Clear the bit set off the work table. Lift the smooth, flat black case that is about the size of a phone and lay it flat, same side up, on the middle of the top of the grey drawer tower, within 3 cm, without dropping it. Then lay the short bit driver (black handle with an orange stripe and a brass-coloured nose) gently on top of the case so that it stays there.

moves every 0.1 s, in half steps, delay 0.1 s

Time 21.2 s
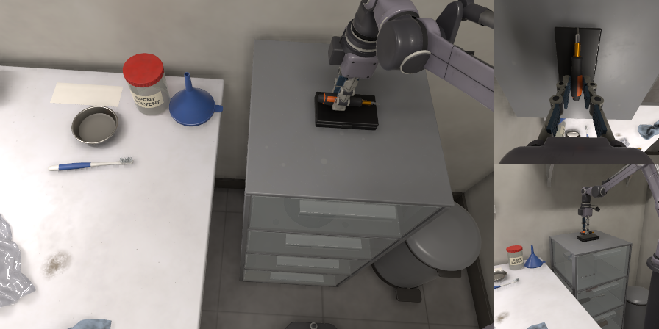C563 R553647364500600500496500400020

R500502500
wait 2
R500502500
R500504500
R500504500
R500504500
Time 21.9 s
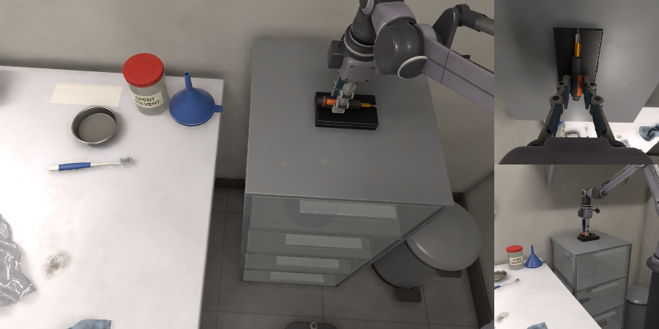C563 R553649364500600500496500400020

R500506500
R500506500
R500500500
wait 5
R500500500500500500525
hold
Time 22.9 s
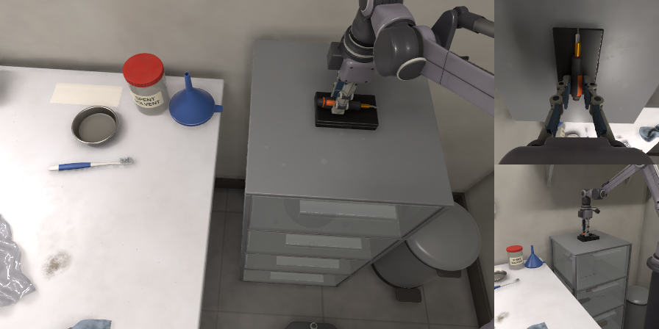C563 R553650364500600500496500400020

hold
hold
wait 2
R500492500
R500482500500500500508
R500466500
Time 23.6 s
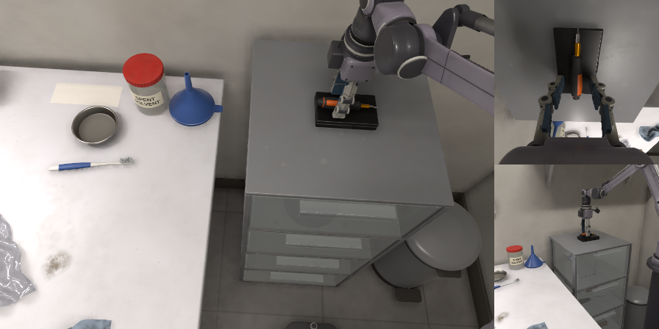C563 R553649364500600500496500400046

R499450498500500500515
R500432496
R502420487500500500506
R505424469
R507436452
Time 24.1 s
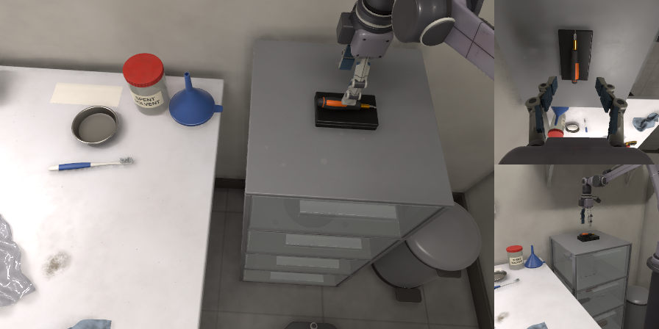C563 R553633363500600500496500400070

R508456447
R509474451
R507488464
R503494477
R501498490
